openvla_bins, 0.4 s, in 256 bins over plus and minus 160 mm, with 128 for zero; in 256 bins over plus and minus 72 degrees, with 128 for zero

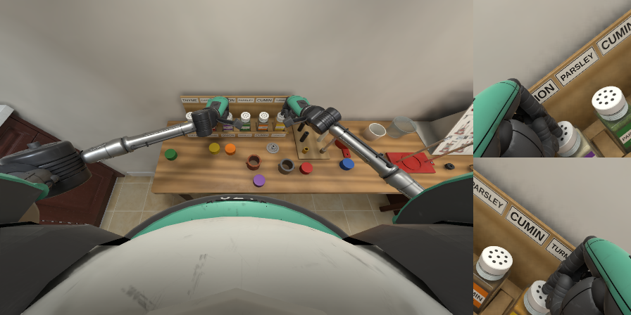R 195 -182 660, -16 13 98, -17 -98 10, 0, tips 21 45 80, 17 50 125, 6 43 74, -10 40 67, -22 39 60. L -42 -178 658, 14 11 98, -16 98 -9, 0, tips 21 -44 80, 17 -49 125, 6 -43 74, -10 -40 66, -22 -39 60. Base. Head 0 63. Camera 1435, 0 -45 -89

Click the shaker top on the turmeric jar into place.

128 128 127 128 128 128 0 128 128 128 129 124 127 128 128 128 128 128 128 128 128 128 128 128 128 128 128 128 0 128 128 128 128 128 128 128 128 128 128 128 128 128 128 128 128 128 128 128 128
